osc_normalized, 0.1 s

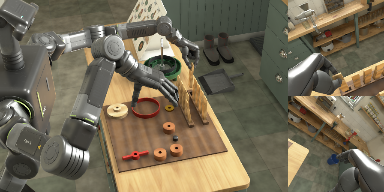R 458 -204 514, 7 -5 -100, 99 9 7, 96, tips 15 -12 123, 21 106 124, 4 106 125, -13 107 122, -28 104 102. L 605 470 174, 9 -30 -95, -96 -28 0, 0, tips 15 -38 123, 17 -56 125, 6 -44 65, -10 -41 57, -21 -41 52. Base. Camera 502 -1255 1357, -5 79 -62, 100 4 -4

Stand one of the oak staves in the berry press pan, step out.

[-0.002, 0.001, 0.001, 0.000, 0.000, 0.000, -1.00, 0.000, 0.000, 0.000, 0.000, 0.000, 0.000, 0.000, 0.000, 0.000, 0.000, 0.000, 0.000, 0.000, 0.000, 0.000, -0.029, 0.041, 0.041, 0.001, 0.000, 0.192, 0.99, 0.000, 0.000, 0.000, 0.000, 0.000, 0.000, 0.000, 0.000, 0.000, -0.006, -0.005, -0.002, 0.000, 0.000, 0.000, 0.000, 0.000, 0.000]
